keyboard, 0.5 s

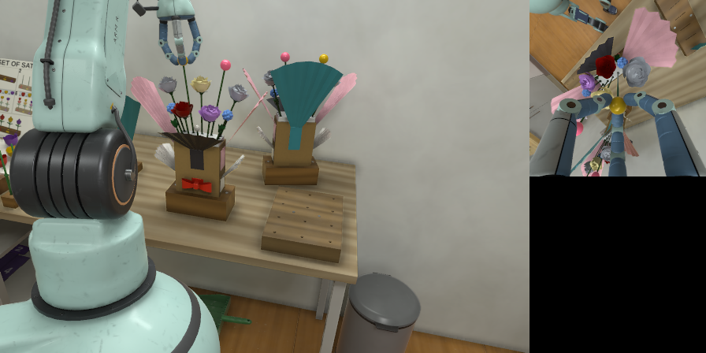R -187 211 970, 14 98 -15, -14 17 98, 20, tips 0 -18 146, 16 9 146, -16 9 146. Base. Camera 570, 3 47 88, 100 -7 0

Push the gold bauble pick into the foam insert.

> r2 z11 thumb 0 -19 7 index 22 13 10 middle -22 13 10
